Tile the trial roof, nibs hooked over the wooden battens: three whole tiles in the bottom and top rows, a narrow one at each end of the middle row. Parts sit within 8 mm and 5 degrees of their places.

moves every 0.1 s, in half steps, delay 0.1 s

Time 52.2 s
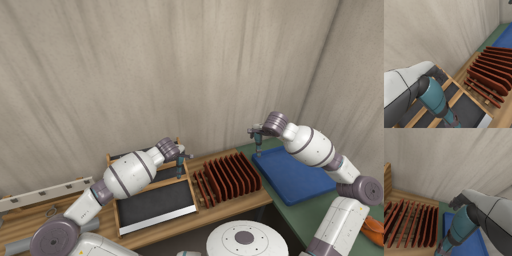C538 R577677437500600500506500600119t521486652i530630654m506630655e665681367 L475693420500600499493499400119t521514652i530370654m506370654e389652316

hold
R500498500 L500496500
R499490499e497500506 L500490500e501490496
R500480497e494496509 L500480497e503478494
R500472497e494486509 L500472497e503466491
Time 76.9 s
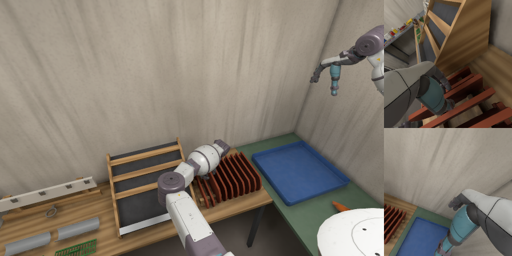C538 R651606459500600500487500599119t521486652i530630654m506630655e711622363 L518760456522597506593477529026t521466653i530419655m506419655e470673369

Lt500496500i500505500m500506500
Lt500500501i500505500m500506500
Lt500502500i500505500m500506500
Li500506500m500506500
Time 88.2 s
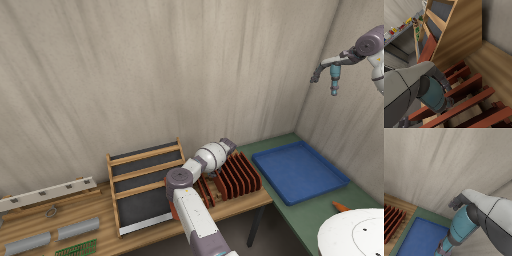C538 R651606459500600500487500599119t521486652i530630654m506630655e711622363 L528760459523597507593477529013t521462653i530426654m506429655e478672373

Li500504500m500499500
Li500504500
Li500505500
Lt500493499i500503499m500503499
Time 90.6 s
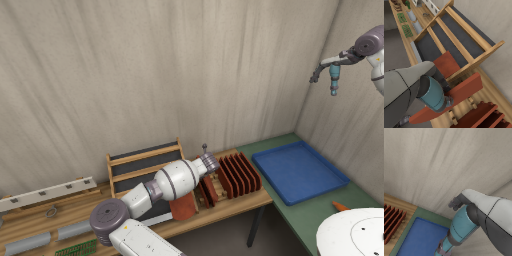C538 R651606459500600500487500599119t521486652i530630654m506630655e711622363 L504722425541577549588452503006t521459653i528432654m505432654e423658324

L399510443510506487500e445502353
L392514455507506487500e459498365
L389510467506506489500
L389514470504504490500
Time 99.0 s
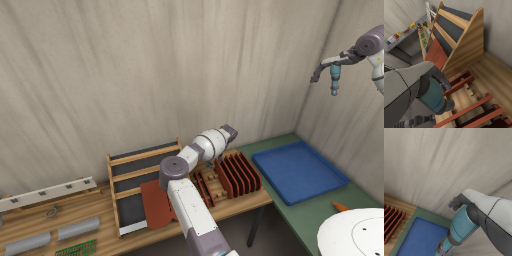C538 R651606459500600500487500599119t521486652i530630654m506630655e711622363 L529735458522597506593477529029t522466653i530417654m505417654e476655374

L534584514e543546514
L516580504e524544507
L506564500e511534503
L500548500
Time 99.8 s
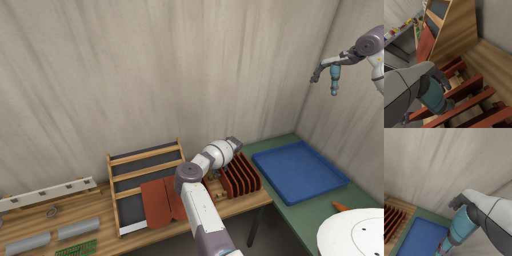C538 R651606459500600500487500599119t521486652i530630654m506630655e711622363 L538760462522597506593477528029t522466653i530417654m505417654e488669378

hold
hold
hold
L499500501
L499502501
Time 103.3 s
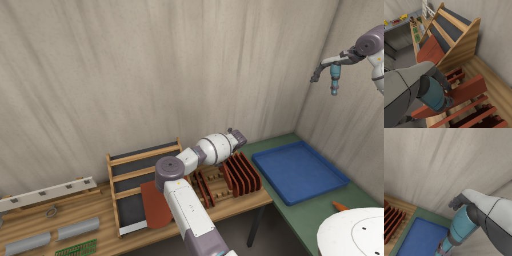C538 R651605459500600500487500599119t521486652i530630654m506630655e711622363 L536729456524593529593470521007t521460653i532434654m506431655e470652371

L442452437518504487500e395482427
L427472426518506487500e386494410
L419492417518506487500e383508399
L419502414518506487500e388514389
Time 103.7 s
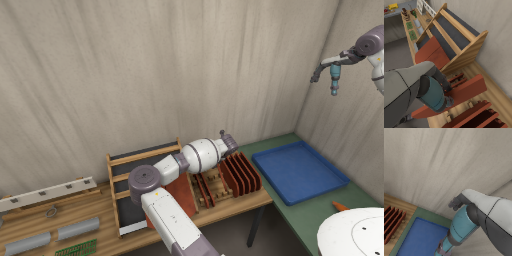C538 R651605459500600500487500599119t521486652i530630654m506630655e711622363 L524721444532586540591460513007t521460653i532434654m506431655e450648356

L419504414515508487500t505472489m501513493e395518379
L417500419515508487500e403516368
L415502421515506487500e411516362
L410506426514504489500e423518359
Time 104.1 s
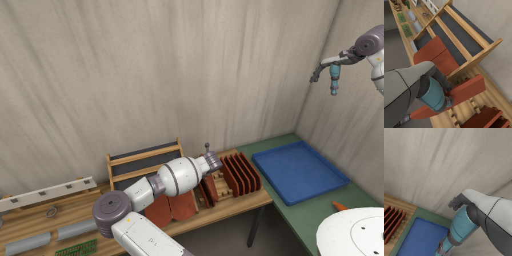C538 R651605459500600500487500599119t521486652i530630654m506630655e711622363 L507722427541577548588452503007t522460653i532433654m506432655e427651332

L403506436511504489500e434516359
L398504447510504490500e445512359
L394508457506504491500e457510367
L391506465504504493500e469506380
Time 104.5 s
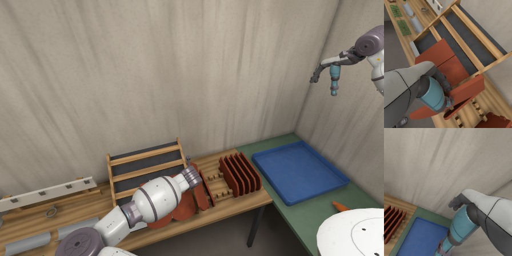C538 R651606459500600500487500599119t521486652i530630654m506630655e711622363 L487724414547571553584446497007t522460653i532433654m506432654e413655303

L389504470503504494500e477504387
L391506468503502494500e485506398
L391504471503502494500
L391506471504502493500
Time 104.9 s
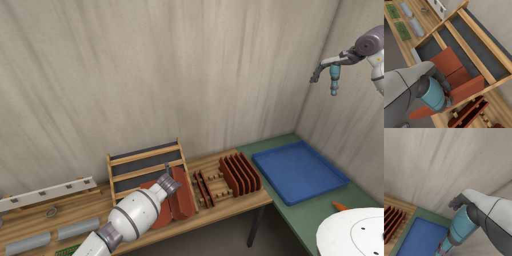C538 R651606459500600500487500599119t521486652i530630654m506630655e711622363 L464726408551568552582443494007t522460653i532433654m506432654e408656279

L388506471504502493500
L388506471501502493500
L391506471501502493500
L391506471503502494500
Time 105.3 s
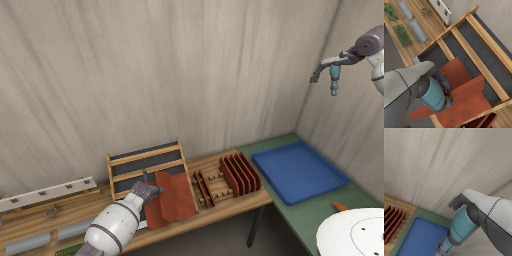C538 R651606459500600500487500599119t521486652i530630654m506630655e711622363 L441728402555565552579440491007t522460653i532433654m506432654e407657263

L391506471503502494500
L391506471503502494500
L391508471504502493500
L389506470504502493500
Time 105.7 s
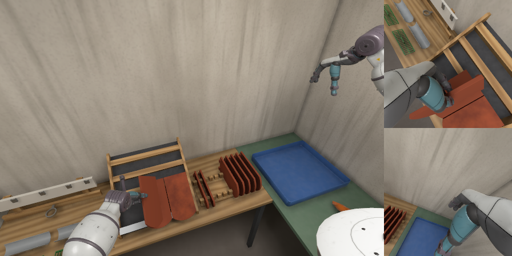C538 R651606459500600500487500599119t521486652i530630654m506630655e711622363 L418731396559563551577437489007t522460653i532434654m506432654e408657253

Re500502500 L391504471503502494500e501506482
L398504472503502494500
L419502479
L445502485501500496500t505471489m501512495
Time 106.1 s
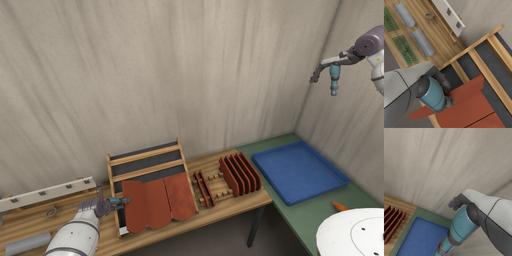C538 R651606459500600500487500599119t521486652i530630654m506630655e711623363 L396732391562560551574435486007t522460653i532434654m506432654e409657249

L474498492
hold
L501494499
hold
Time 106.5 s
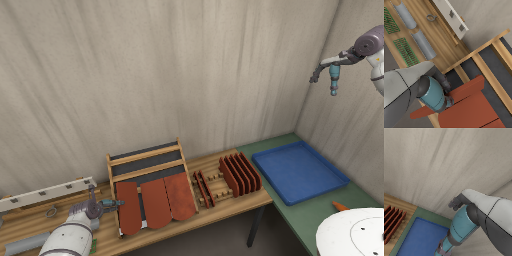C538 R651606459500600500487500599119t521486652i530630654m506630655e711623363 L391733390562559551574434486007t522460653i532434654m507432654e408657249

L500498500501500496500
L493512504503506486500
L483528511504510476500
L477536514505512472500
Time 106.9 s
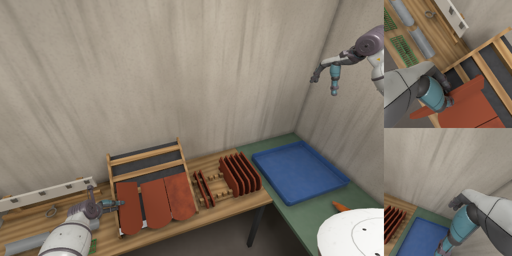C538 R651606459500600500487500599119t521486652i530630654m506630655e711622363 L390735390567555550570430484007t522460653i532434654m507432654e408657251

L477538517504512470500
L479534516504512470500
L482532516505512472500
L489526514506508483500
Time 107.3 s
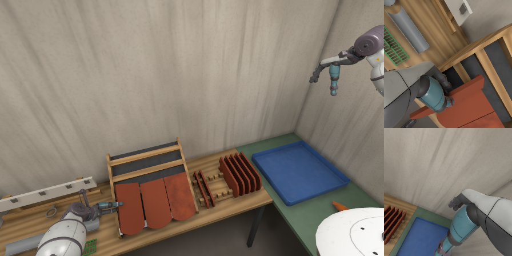C538 R651606459500600500487500599119t521486652i530630654m506630655e711623363 L386743394581539544552418476007t522460653i532434654m507432654e407659265

L496520513
L496514507500496503500
L492514506500494508500
L486522506500496511500
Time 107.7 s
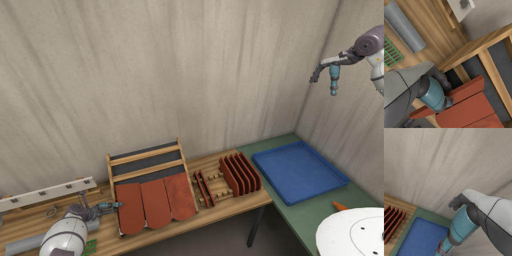C538 R651606459500600500487500599119t521486652i530630654m506630655e711622363 L384748396582537544550417474007t522460653i532434654m507432654e408661274

L485530510500498511500
L486534511501498510500
L490534510501496510500t506474490i497519491m500513493e502500513
L497528506500494511500
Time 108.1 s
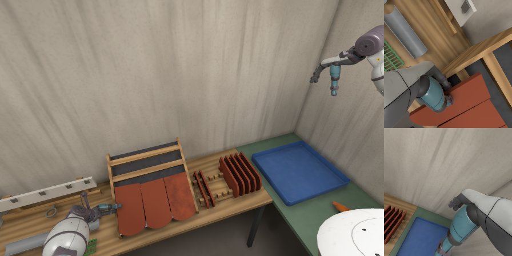C538 R651606459500600500487500599119t521486652i530630654m506630655e711623363 L380755398578543545557422475005t523457652i532431655m507431656e408663276

L500516503499492510500i498521491m500515492
L503508500499494507500t506478492m500516491
hold
Li496524489m501517491
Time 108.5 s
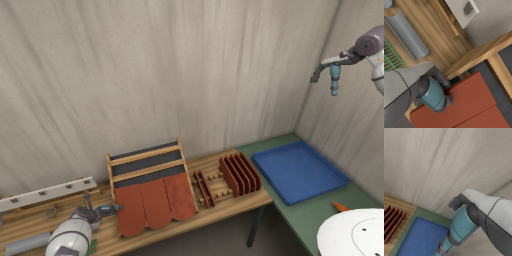C538 R651606459500600500487500599119t521486652i530630654m506630655e711622363 L380759398574547548562425477005t523455651i533430656m506430656e408662277

hold
hold
L504502499497498506500t505484495i503518493m500513493
L504502496496496510500t502494498i503506498m499504498
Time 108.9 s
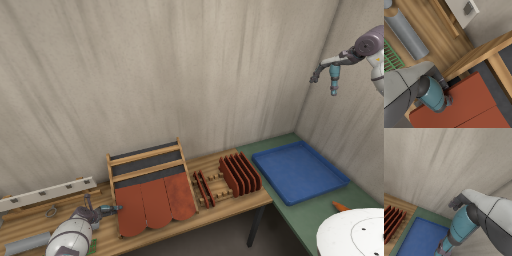C538 R651606459500600500487500599119t521486652i530630654m506630655e711623363 L380759398574547548562425477006t521456651i525430655m507430656e408662277

L504502499494494511500t501500500i501500500m499500500
L504502501494492514500t501501500i501500500m500499500
L506500503493488518500i500500499
L509496503493486521500t501501500m500499499
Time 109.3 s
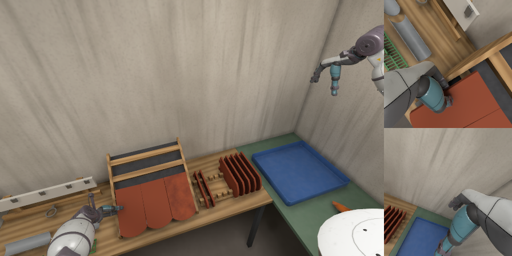C538 R651606459500600500487500599119t521486652i530630654m506630655e711622363 L380760398568555549570431482010t522457651i526427656m506428657e408661274

L501492504495484525500t501503500i500499499m500497499
L490486504493484527500t500508501i501494499m500492499
L469482500493484527500t500513502i501491499m500489499
L456482496495486523500t499510501i502492498m500489497
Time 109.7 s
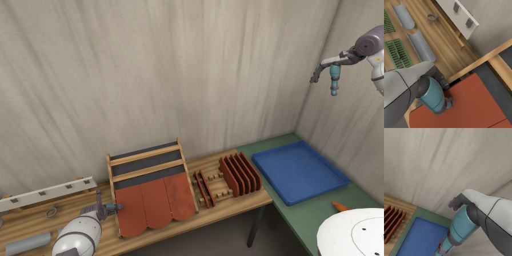C538 R651606459500600500487500599119t521486652i530630654m506630655e711623363 L379759399551568552582443494022t522463652i527420655m506421656e408659269

L466488495t500504501i503495499
Lt500499500i503500500m500500499
Lt500497500i502503501m500504501
Lt500497500
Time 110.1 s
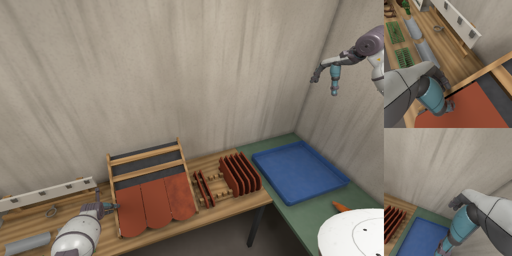C538 R651606459500600500487500599119t521486652i530630654m506630655e711623363 L372757398543573554586450499034t522469653i530415654m506414654e407658269

hold
hold
L518488498t500498500i500501500m499501500
L541478498499500501500t500497499i500503499m500502499
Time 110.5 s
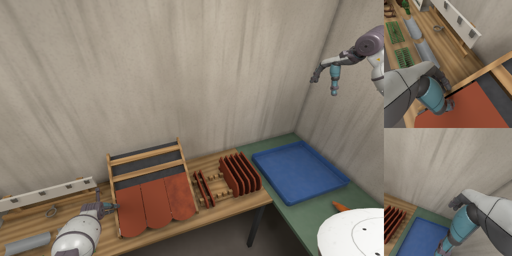C538 R651606459500600500487500599119t521486652i530630654m506630655e711623363 L373757398543573553586450499029t522467653i530418655m506417655e407659269

L568468505496498504500t499500500i500501500m500501500
L588462514493498507500t500499500i500501500m500501500
L602464528487496513500t500494499i499504499m500502499
L605470539483494517500t500499500i499500500m500501500
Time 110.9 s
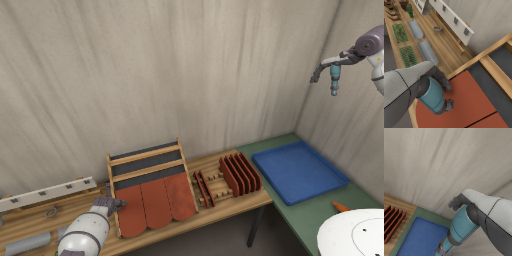C538 R651605459500600500487500599119t521486652i530630654m506630655e711622363 L388751400539576551588453502025t521465653i530419654m506419654e407658265

L606474549480494520500t500501500m500499500e503482574
L606476549480496520500i500497501m500499501e506478588
L606474549479496521500t500502501e511476598
L605478545479494521500e518480613
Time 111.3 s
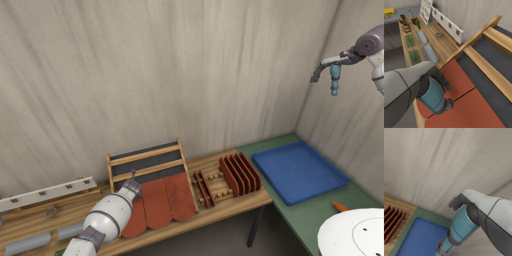C538 R651606459500600500487500599119t521486652i530630654m506630655e711622363 L409745409525587542594467511025t521464653i529419654m506419654e408655277

L605474547479494521500e526476621
L608476547478494523500e536474631
L609480546478494523500e546474635
L608480547476494521500e558474641
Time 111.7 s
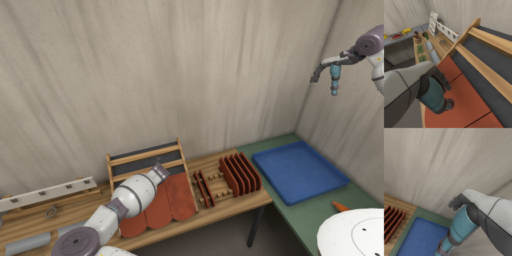C538 R651605459500600500487500599119t521486652i530630654m506630655e711622363 L430740417509595530597485519026t521465653i529419655m506419655e413650301

L606478549478492520500e569476641
L608480547479492521500e580480638
L608478547478494523500e590482634
L608478547478494523500e600486629
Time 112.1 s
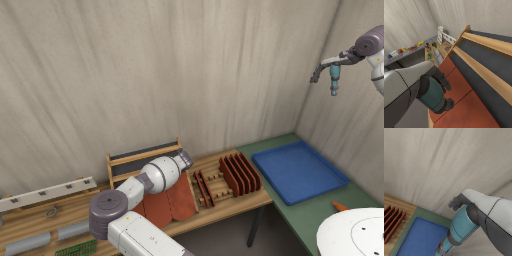C538 R651606459500600500487500599119t521486652i530630654m506630655e711623363 L451736426492598516597504525026t521465653i529419655m506419655e426646329

L608482545478494520500e607494622
L606480546479494521500e612498611
L605482547480494520500e624486605
L605490545483494517500e632482597
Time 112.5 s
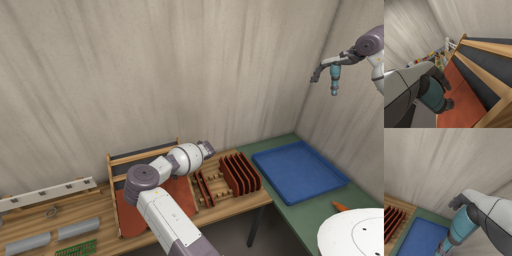C538 R651605459500600500487500599119t521486652i530630654m506630655e711622363 L473731435477597500594522527026t521465653i529419655m506419655e448643354

L604494546486496514500e634480584
L604498546489498511500e632486571
L601512543493498507500e619510559
L596524542e604530546
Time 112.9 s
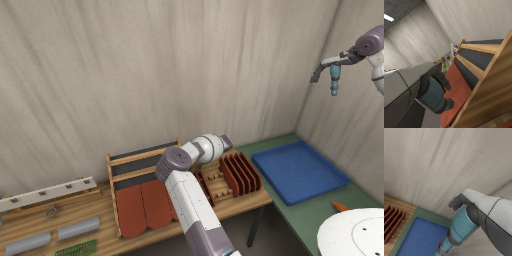C538 R651606459500600500487500599119t521486652i530630654m506630655e711622363 L494731445467594490590534527026t521465653i529419655m506419655e476640372

L582542536
L567562529
L541584518500502500500
L521594510e541564512
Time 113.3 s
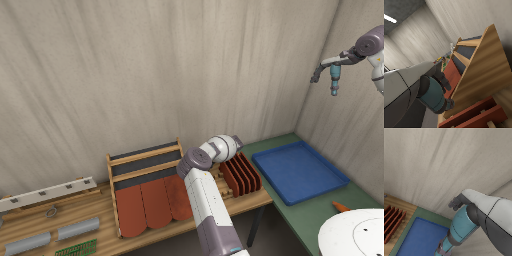C538 R651606459500600500487500599119t521486652i530630654m506630655e711622363 L511741452467594489590535528026t521465653i529419655m506419655e495649380

L504598504e523570505
L497594500
L496578496
L497552497
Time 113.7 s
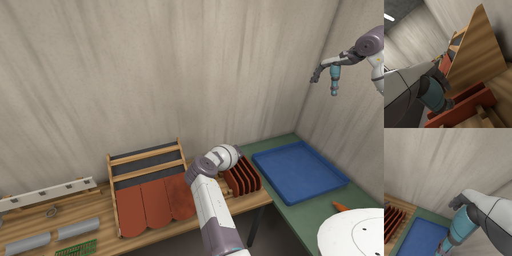C538 R651606459500600500487500599119t521486652i530630654m506630655e711623363 L512761452467594488590535527026t521465653i529419655m506419655e502664382

L499526499
hold
L500502500
hold
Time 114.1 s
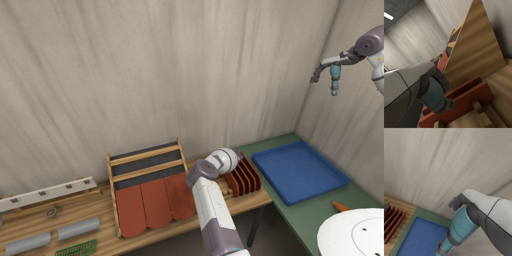C538 R651605459500600500487500599119t521486652i530630654m506630655e711622363 L512766452467594489590535527026t521465653i529419655m506419655e503669382

L500504500
L501516501500500503500
L501530501
L501542501
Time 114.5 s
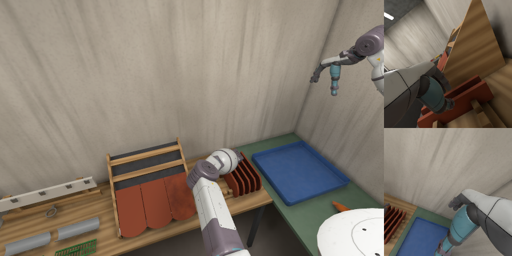C538 R651605459500600500487500599119t521486652i530630654m506630655e711622363 L512768452466593489589536527026t521465653i529419655m506419655e504670382

L500540503
L501538501501500501500e521526498
L500532500e518520498
L500518500e511512500
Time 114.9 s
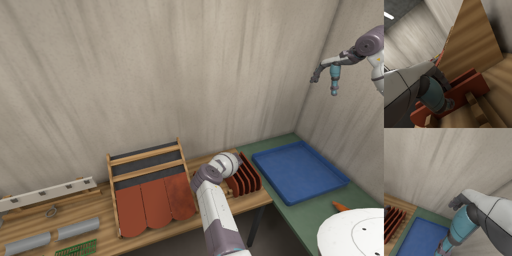C538 R651606459500600500487500599119t521486652i530630654m506630655e711623363 L512776453465593489589536527026t521465653i529419655m506419655e508677382

L499508499500500500500e503504500
L500500500e499500501
L500500500
hold
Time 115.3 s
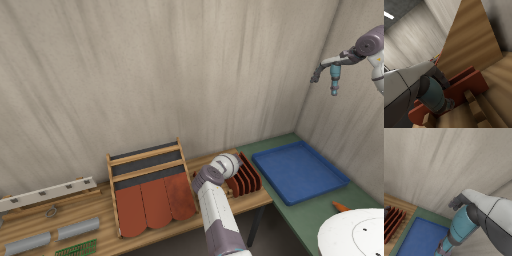C538 R651606459500600500487500599119t521486652i530630654m506630655e711622363 L512778453465593489589537527026t521465653i529419655m506419655e509678381

Lt500497500i500502500m500502500
Lt500494500i500505500m500505500
Lm500505500
Lt500495500i500506500m500501500
Lt500495500i500506500
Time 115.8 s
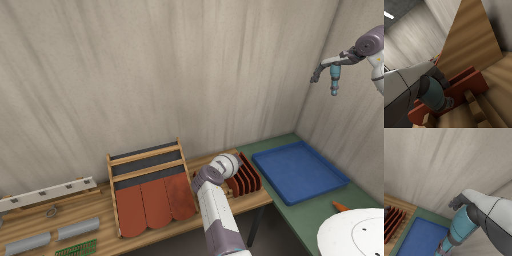C538 R651606459500600500487500599119t521486652i530630654m506630655e711623363 L512778453465593489589537527017t522460654i529422655m506423655e509678381

Lt500495500i500501500
Lt500495500
Lt500495500
Lt500495498i500508498m500503499
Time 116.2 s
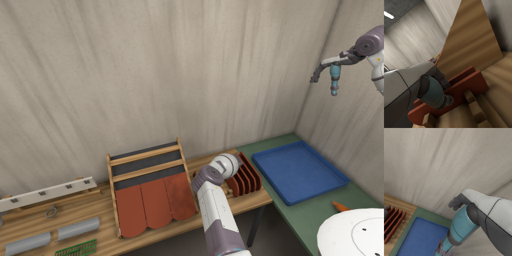C538 R651606459500600500487500599119t521486652i530630654m506630655e711623363 L512778453465593489589537527012t522455654i529424655m506422655e509678381

Lt501485494i500515495m500506497
Lt503476489i500522492m500510496
Lt503473489i500521492
L500496500
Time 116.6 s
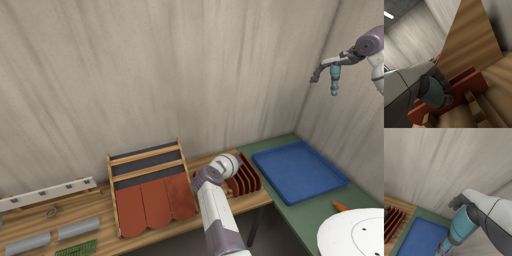C538 R651606459500600500487500599119t521486652i530630654m506630655e711623363 L512778452465593489589536527007t522453653i530426655m506425653e509678381

L501480499504500501500t503474489
L503462497507500501500
L500440497510500501500
L497428494510502499500e456436499
